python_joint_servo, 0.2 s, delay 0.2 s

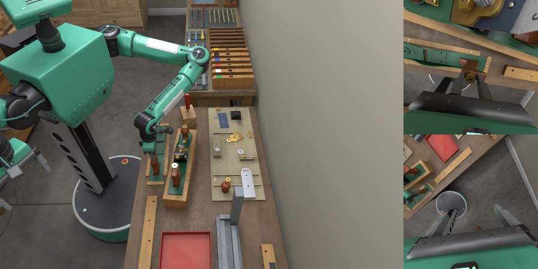R joints 14 118 10 118 126 -96 29, 376 -439 522, 0 0 -100, 0 -100 0, 110. L joints 82 19 -105 117 75 -77 129, 402 -1 138, -1 -1 -100, 47 -88 0, 32. Torso joints 688. Base. Camera 931 -551 1116, -30 58 -76, 90 45 -1
right.servo_j([0.236, 2.062, 0.167, 2.059, 2.194, -1.684, 0.507])
right.gripper.move(0.110)
left.servo_j([1.434, 0.326, -1.836, 2.043, 1.315, -1.351, 2.248])
left.gripper.move(0.032)
torso.move(0.688)
base.move(0.000, 0.000, 0.000)

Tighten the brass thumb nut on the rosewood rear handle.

right.servo_j([0.236, 2.063, 0.168, 2.058, 2.195, -1.685, 0.506])
left.servo_j([1.413, 0.331, -1.814, 2.046, 1.303, -1.375, 2.525])
left.gripper.move(0.019)
